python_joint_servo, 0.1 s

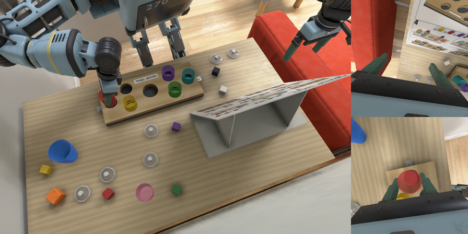R joints 110 77 -89 141 -103 106 -18, 321 -378 84, -6 -34 -94, -99 15 1, 54. L joints 122 45 -78 89 -89 103 -144, 561 276 192, 0 -1 -100, -15 -99 1, 110. Torso joints 366. Base. Camera 784 -329 732, -37 19 -91, 48 88 -1
right.servo_j([1.928, 1.350, -1.546, 2.462, -1.797, 1.850, -0.315])
right.gripper.move(0.054)
left.servo_j([2.124, 0.784, -1.365, 1.557, -1.545, 1.795, -2.516])
left.gripper.move(0.110)
torso.move(0.366)
base.move(0.000, 0.000, 0.000)

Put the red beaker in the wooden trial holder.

right.servo_j([1.877, 1.346, -1.575, 2.453, -1.865, 1.808, -0.310])
right.gripper.move(0.044)
